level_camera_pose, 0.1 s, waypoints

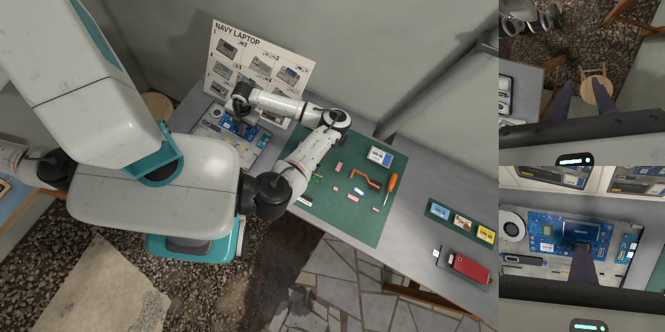R -4 914 472, 0 100 0, 85 0 -52, 0. L -539 725 481, 0 100 0, -99 0 11, 42. Base. Camera 940, 3 95 32, 100 -3 0
R499728368500600500585500448000 L365681370500600500401500511042 B500500500

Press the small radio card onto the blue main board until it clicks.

R499730368499600500585500447000 L365681370501600500401501511042
